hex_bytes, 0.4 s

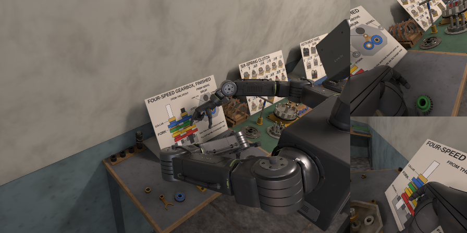R 133 673 907, -8 91 -42, -98 0 19, 48, tips 13 -2 105, 13 81 105, 6 36 62, -9 34 55, -18 33 50. L 288 772 818, 24 97 4, 16 0 -99, 28, tips 13 -11 104, 13 -67 105, 6 -36 63, -8 -34 56, -18 -32 50. Base. Camera 825, 2 57 82, 100 -3 0

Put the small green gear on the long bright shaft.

80080080080080080066E8008008008008008008008008008008008008008008007FE812985800800800A85800800800800800800800800800800800800800800800800800800
